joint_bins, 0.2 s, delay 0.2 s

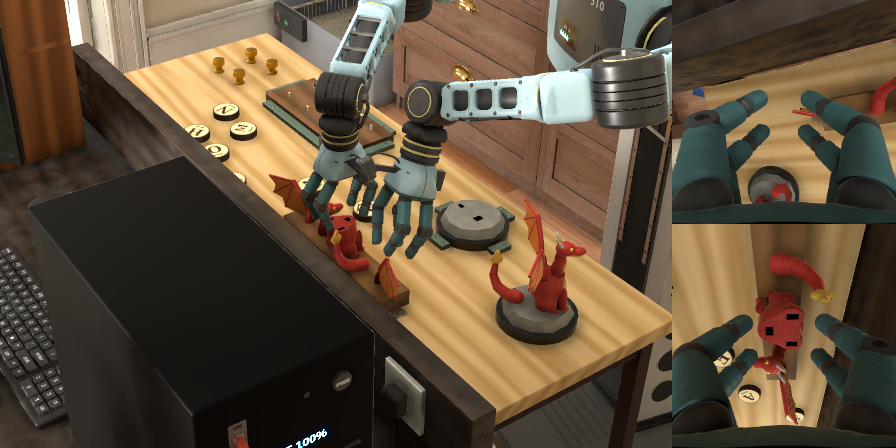R joints 87 2 -102 54 -86 79 -141, 554 -1 875, 0 -1 -100, 97 23 0, 54, tips 19 -35 131, 19 35 131, -19 35 131, -19 -35 131. L joints 110 37 -121 104 -103 70 -21, 538 190 935, 35 20 -92, 2 -98 -20, 28, tips 19 22 131, 19 -22 131, -19 -22 131, -19 22 131. Torso joints 688. Base. Camera 1100 1446 1931, -29 -77 -57, -94 35 -1

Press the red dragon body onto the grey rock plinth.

126 127 128 125 128 127 127 123 128 128 128 128 128 128 128 128 128 128 128 128 128 128 128 128 128 128 128 63 128 128 128 128 128 128 128 128 128 128 128 128 128 128 128 128
